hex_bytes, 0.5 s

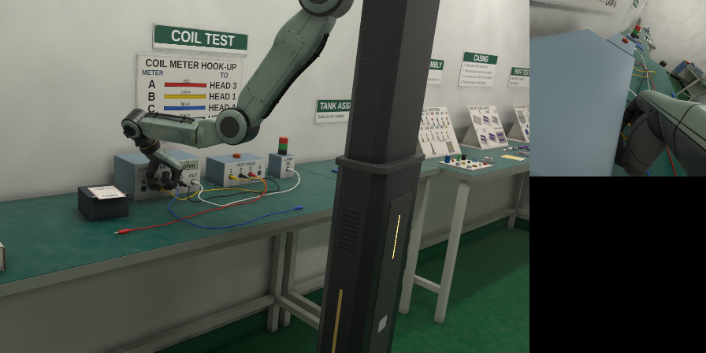R -304 477 1559, -11 99 2, 82 8 57, 0, tips 23 43 128, 25 66 130, 8 54 76, -14 52 68. Base. Camera 510, 2 25 97, 100 -8 0

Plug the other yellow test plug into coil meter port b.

86A7EF80280480077EFFF800800800800800800800800800800800800800800800
